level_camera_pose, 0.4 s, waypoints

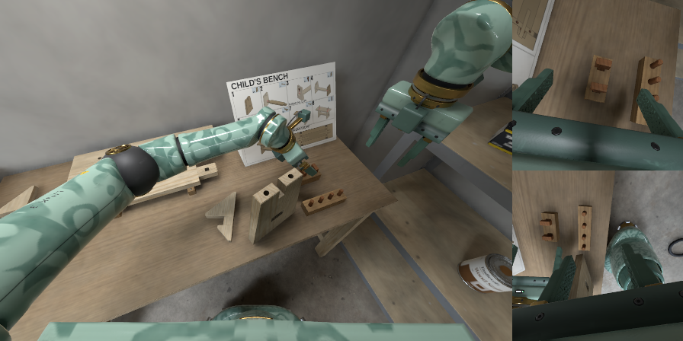R 275 283 276, 0 100 1, 61 0 -79, 61. L 146 446 396, 57 79 24, 37 1 -93, 110. Base. Head 0 52. Camera 1328, 0 79 61, 100 0 0
R569571319500600501561500421061 L536611349557579524537501407110 B500500500 E500500

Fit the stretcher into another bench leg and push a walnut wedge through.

R569571319502600501562500421061 L536612349557579524537501407110
